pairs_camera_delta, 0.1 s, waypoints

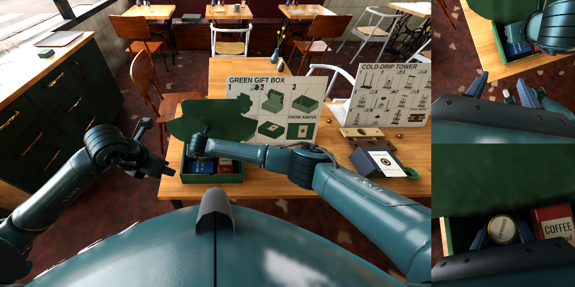R -51 47 725, -1 20 98, 100 0 1, 51. L -161 72 508, 20 33 92, 87 37 -32, 62. Base. Head 0 50. Camera 618, 0 -64 -77

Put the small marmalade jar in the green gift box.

R: position x=+0 y=+5 z=+5 rotation rx=+0.0 ry=+0.6 rz=+0.5 grip=-10 | L: position x=+0 y=+0 z=+0 | base forward=+0 left=+0 turn_left=+0.0 | head pan=+0.5 tilt=-0.1
